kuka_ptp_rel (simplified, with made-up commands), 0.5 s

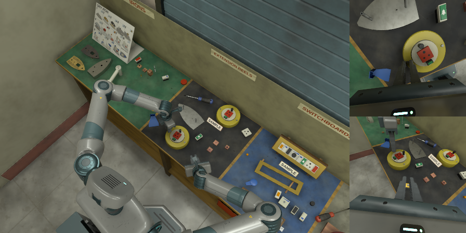R joints 88 31 -116 131 -156 47 74, 517 27 133, 40 58 -71, 82 -57 -1, 12. L joints 84 50 -105 107 -100 72 43, 565 287 56, 0 -1 -100, -27 -96 1, 12. Torso joints 771. Camera 105 -362 1657, 30 38 -88, 71 -70 -6

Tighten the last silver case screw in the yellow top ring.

L: PTP_REL {A1 -0.16, A2 0.02, A3 0.26, A4 -0.02, A5 0.00, A6 0.14, A7 6.71}
